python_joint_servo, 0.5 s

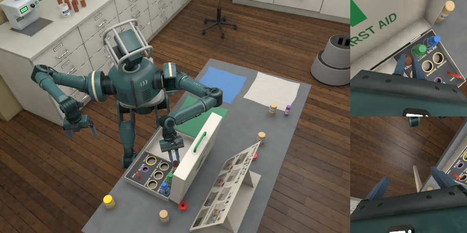R joints -24 138 41 102 -47 87 -142, 406 -255 229, 0 0 -100, 0 100 0, 110. L joints 100 42 -89 103 -109 85 70, 554 188 123, 50 8 -86, 16 -99 0, 19. Torso joints 253. Base. Camera 1366 211 1343, -67 0 -74, 8 99 -8
right.servo_j([-0.415, 2.403, 0.707, 1.789, -0.821, 1.515, -2.479])
right.gripper.move(0.110)
left.servo_j([1.746, 0.739, -1.558, 1.797, -1.910, 1.485, 1.221])
left.gripper.move(0.019)
torso.move(0.253)
base.move(0.000, 0.000, 0.000)

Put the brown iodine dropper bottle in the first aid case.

left.servo_j([1.731, 0.744, -1.563, 1.803, -1.925, 1.472, 1.227])
left.gripper.move(0.014)
